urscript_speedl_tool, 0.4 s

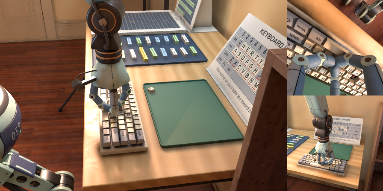R -74 446 602, 0 100 0, -25 0 97, 0, tips 0 -8 133, 6 4 133, -8 4 133. Base. Camera 480, 1 55 84, 100 -1 0

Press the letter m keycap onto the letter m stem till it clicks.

speedl(in_tool([-0.015, 0.011, -0.024, 0.00, 0.00, -0.11]), a=5)
rq_move(255)
set_thumb([0.000, 0.004, -0.002])
set_index([-0.005, -0.003, -0.005])
set_middle([0.006, -0.003, -0.004])
set_base([0.000, 0.000, 0.000])
